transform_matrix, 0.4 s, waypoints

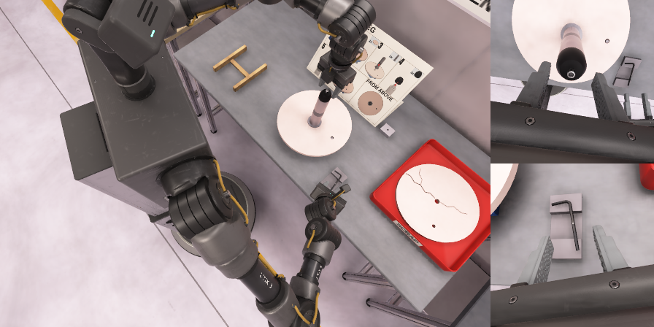R 499 -281 83, 62 31 -72, 45 -89 0, 50. L 581 3 296, 0 0 -100, 23 -97 0, 52. Base. Camera 124 -399 1086, 11 33 -94, 91 -41 -3
right matrix: 0.642 0.450 0.621 0.499 0.323 -0.893 0.314 -0.281 0.696 -0.001 -0.718 0.083; gripper: 0.050
left matrix: 0.973 0.231 0.002 0.581 0.231 -0.973 -0.002 0.003 0.002 0.003 -1.000 0.296; gripper: 0.052
base: 0.000 0.000 0.000

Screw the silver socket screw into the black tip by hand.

right matrix: 0.642 0.450 0.620 0.499 0.323 -0.893 0.314 -0.281 0.695 -0.002 -0.719 0.083
left matrix: 0.973 0.230 -0.002 0.580 0.230 -0.973 0.000 0.003 -0.002 -0.001 -1.000 0.293; gripper: 0.025
